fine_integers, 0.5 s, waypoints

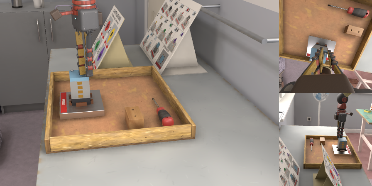R 520 169 138, 0 0 -100, 40 -92 0, 15. Base. Camera 616 -842 494, 5 92 -40, 100 -5 0
51961,16912,13782,30748,6337,-21,1548,0,0,0

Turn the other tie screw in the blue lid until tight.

51390,17269,13772,21817,22647,10,1551,13,18,1
